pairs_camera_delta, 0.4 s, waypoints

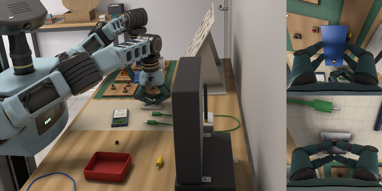R 38 30 1243, 9 89 45, -99 3 15, 5, tips 19 -10 108, 19 11 108, -19 7 109, -19 -7 108. L -7 -74 1355, 9 92 39, 100 -8 -2, 45, tips 19 30 130, 19 -31 131, -19 -31 131, -19 30 131. Base. Camera 517, -9 -92 -39

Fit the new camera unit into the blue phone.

R: position x=-7 y=-11 z=-11 rotation rx=+0.1 ry=+0.0 rz=+0.0 grip=-5 thumb thumb_x=+0 thumb_y=+2 thumb_z=-1 index index_x=+0 index_y=-3 index_z=-2 middle middle_x=+0 middle_y=-1 middle_z=-1 ring ring_x=+0 ring_y=+2 ring_z=-1 | L: position x=+0 y=+0 z=+0 grip=-15 thumb thumb_x=+0 thumb_y=-36 thumb_z=-14 index index_x=+0 index_y=+55 index_z=-36 middle middle_x=+1 middle_y=+54 middle_z=-37 ring ring_x=+0 ring_y=-53 ring_z=-34 | base forward=+0 left=+0 turn_left=+0.0
